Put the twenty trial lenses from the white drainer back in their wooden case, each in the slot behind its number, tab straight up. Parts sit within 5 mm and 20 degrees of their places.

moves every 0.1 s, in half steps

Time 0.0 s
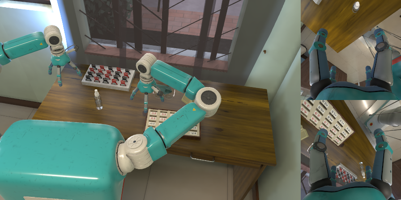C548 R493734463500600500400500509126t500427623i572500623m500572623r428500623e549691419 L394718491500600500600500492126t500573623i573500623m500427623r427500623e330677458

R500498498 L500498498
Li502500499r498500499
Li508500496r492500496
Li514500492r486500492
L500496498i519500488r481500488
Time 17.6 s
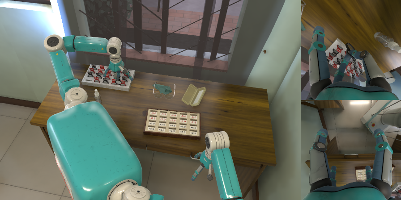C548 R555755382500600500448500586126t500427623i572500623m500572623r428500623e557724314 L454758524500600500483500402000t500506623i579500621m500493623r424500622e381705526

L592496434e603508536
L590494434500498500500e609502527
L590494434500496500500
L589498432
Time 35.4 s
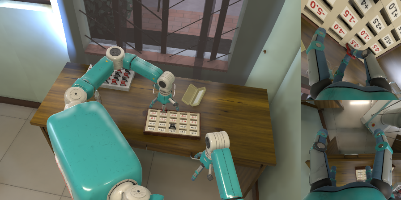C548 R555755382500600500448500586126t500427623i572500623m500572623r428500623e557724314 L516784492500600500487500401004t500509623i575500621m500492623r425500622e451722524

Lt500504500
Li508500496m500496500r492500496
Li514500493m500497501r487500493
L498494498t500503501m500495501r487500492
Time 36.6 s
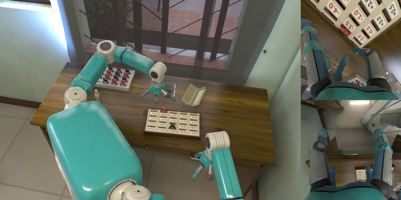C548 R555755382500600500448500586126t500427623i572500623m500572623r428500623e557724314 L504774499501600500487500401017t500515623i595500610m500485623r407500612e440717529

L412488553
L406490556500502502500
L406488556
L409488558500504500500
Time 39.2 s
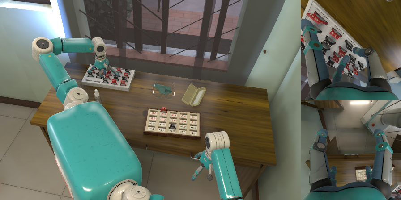C548 R555755382500600500448500586126t500427623i572500623m500572623r428500623e557724314 L427774550500600500480500402017t500515623i594500610m500485623r408500612e365703516

L504526509t500496500i502500498m500505500
L501530506m500506500
L498532502t500495500
L498526500t500495500m500506499
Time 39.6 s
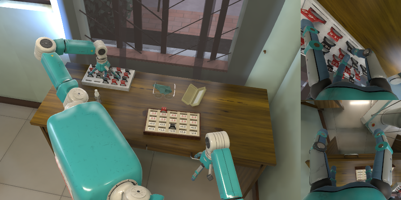C548 R555755382500600500448500586126t500427623i572500623m500572623r428500623e557724314 L427781551500600500480500402008t500511623i594500610m500489624r408500612e368704518

L500516500500500500500t500495500m500506499
Lt500495500m500506500
Lt500499500m500502500
Lt500497497i501500499m500506496r497500497
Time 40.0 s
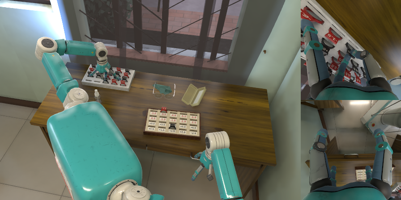C548 R555755382500600500448500586126t500427623i572500623m500572623r428500623e557724314 L428784551500600500480500402001t500507624i594500610m500493624r408500612e368704518

Lt500494495i499500501m500511492r499500500
Lt500493496i496500504m500510494r503500502
L500490498i494500504r505500503
L500478498i494500504r505500504
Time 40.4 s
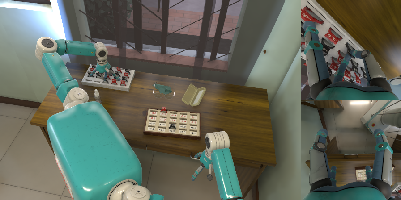C548 R555755382500600500448500586126t500427623i572500623m500572623r428500623e557724314 L428784551500600500480500402000t500507623i591500613m500494623r410500613e368704518

L500460498i494500504r506500504
L502446498i494500504r506500504
L507436494
L515438486i494500503r505500503
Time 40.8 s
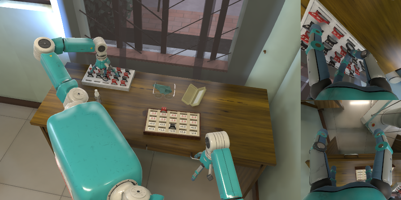C548 R555755382500600500448500586126t500427623i572500623m500572623r428500623e557724314 L428773551500600500480500402000t500507623i583500618m500494623r417500618e366703516

L531450473
L544466459
L561480443500498500500i496500502r502500501
L573490432
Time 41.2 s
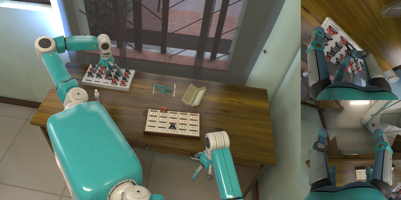C548 R555755382500600500448500586126t500427623i572500623m500572623r428500623e557724314 L438765542500600500481500402000t500507623i578500621m500494623r420500620e369703519

L579496425500498500500
L579498423500498500500
L579498423500498500500r501500500
L580498420500496500500e584512536
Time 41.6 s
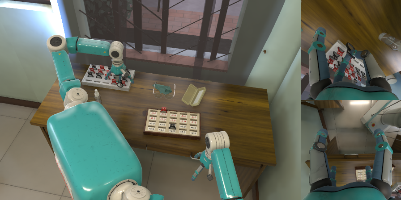C548 R555755382500600500448500586126t500427623i572500623m500572623r428500623e557724314 L455765525500600500482500402000t500507623i576500622m500494623r421500621e383707527

L578498419r502500501e595512532
L578498419r503500501e598514527
L575500417498496498500e603516520
L575498417e607512510
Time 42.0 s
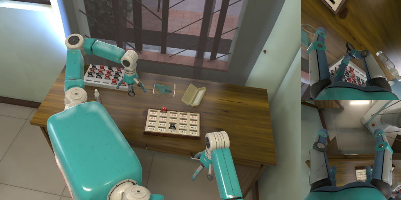C548 R555755382500600500448500586126t500427623i572500623m500572623r428500623e557724314 L470765510500600500484500401000t500507623i576500622m500494623r424500622e405710533

L573498416500498500500e611508501
L573500414500498500500e617504490
L569500417
L564500422500498498500
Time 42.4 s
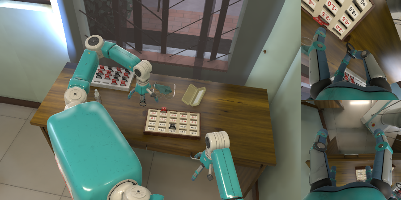C548 R555755382500600500448500586126t500427623i572500623m500572623r428500623e557724314 L489766489500600500486500401000t500507623i576500622m500494623r425500622e429711531

L554506432
L543512445500498500500
L528524463
L516534478
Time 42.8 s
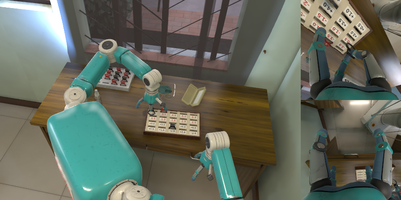C548 R555755382500600500448500586126t500427623i572500623m500572623r428500623e557724314 L499769477499600500487500401000t500507623i576500622m500494623r425500622e445713526

L506534488
L501526496
L498514498
L498504500
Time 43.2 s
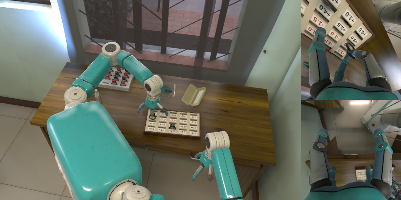C548 R555755382500600500448500586126t500427623i572500623m500572623r428500623e557724314 L500775476500600500487500401000t500507623i576500622m500494623r425500622e447717526

hold
hold
hold
L498500498
L500504498
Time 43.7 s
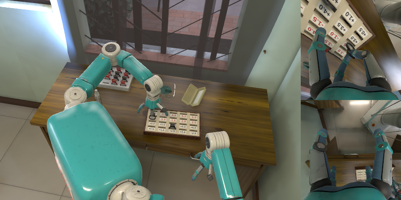C548 R555755382500600500448500586126t500427623i572500623m500572623r428500623e557724314 L499776476500600500487500401000t500507623i576500622m500494623r425500622e447717526

L500506498
L500508500
L498508500
L498508500
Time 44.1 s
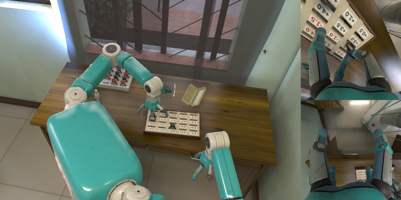C548 R555755382500600500448500586126t500427623i572500623m500572623r428500623e557724314 L500778476500600500487500401000t500507623i576500622m500494623r425500622e447718526

L498508498
L498510498
L498508498
L500508500
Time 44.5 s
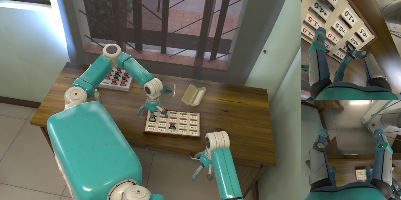C548 R555755382500600500448500586126t500427623i572500623m500572623r428500623e557724314 L499781476500600500487500401000t500507623i576500622m500494623r425500622e447720526

L500510500
L498510498
L498508498
L498508498
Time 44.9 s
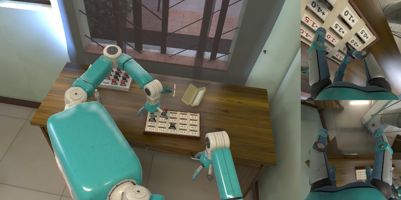C548 R555755382500600500448500586126t500427623i572500623m500572623r428500623e557724314 L499783476500600500487500401000t500507623i576500622m500494623r425500622e448721526

L498508498
hold
L498498498
L500498500
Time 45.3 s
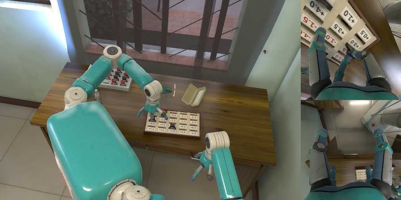C548 R555755382500600500448500586126t500427623i572500623m500572623r428500623e557724314 L499784476500600500487500401000t500507623i576500622m500494623r425500622e448722526

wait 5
Lt500497499m500505498
L498498500t500501500m500499500
Lt500502500m500498500
Lt500503500m500497500
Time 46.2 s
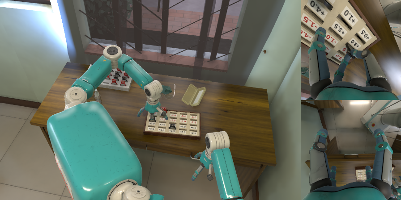C548 R555755382500600500448500586126t500427623i572500623m500572623r428500623e557724314 L499784476500600500487500401003t500508623i576500622m500492623r425500622e448722526

Lt500504500m500496500
Lm500496500
Li510500495r490500495
Li512500493r488500494
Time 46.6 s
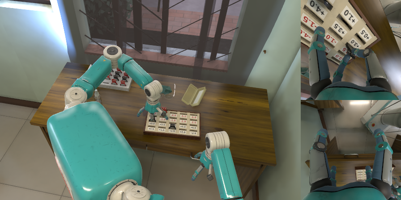C548 R555755382500600500448500586126t500427623i572500623m500572623r428500623e557724314 L499784476500600500487500401010t500512623i581500620m500488623r420500620e448722526

L500492498t500503500i511500493m500496500r486500492
L500484498i510500493r488500492
L496472501i510500493r491500493
L493460506r494500495
